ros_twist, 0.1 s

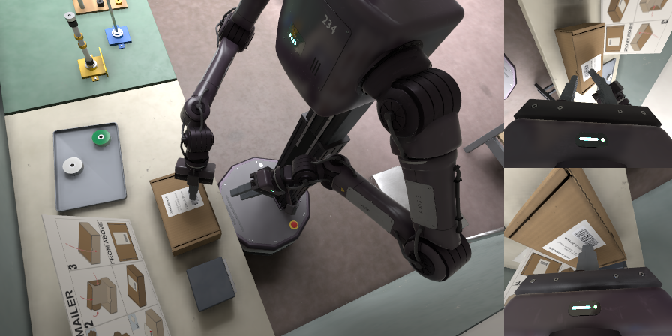R 406 38 885, 25 38 -89, -83 55 0, 0. L 295 119 970, 72 -24 -65, 62 -20 76, 40. Base. Camera 519 358 1819, -31 -32 -90, -88 45 15

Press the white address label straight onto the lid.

right_twist: {linear: {x: -0.021, y: 0.005, z: -0.041}, angular: {x: 0.00, y: 0.00, z: 0.00}}
right_gripper: {position: 0.000}
left_twist: {linear: {x: 0.004, y: 0.000, z: -0.001}, angular: {x: 0.00, y: 0.00, z: 0.00}}
left_gripper: {position: 0.040}
cmd_vel: {linear: {x: 0.000, y: 0.000}, angular: {z: 0.00}}
